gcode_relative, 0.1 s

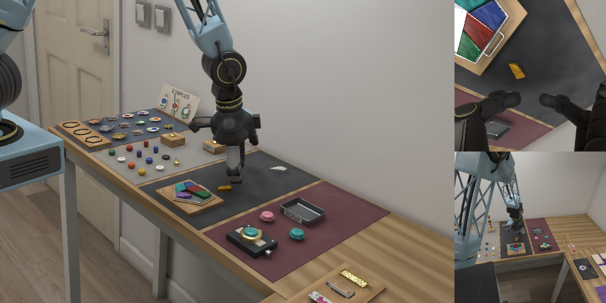R 508 -341 44, 24 -10 -97, 83 54 15, 29, tips 0 -27 158, 30 122 159, 0 25 160, -30 125 157. Base. Camera -342 -931 539, 74 55 -39, 63 -77 9

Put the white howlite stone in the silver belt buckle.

G91 G1 X21.4 Y-2.1 Z-1.3 A-1.8 B0.6 C6.2 S29.7
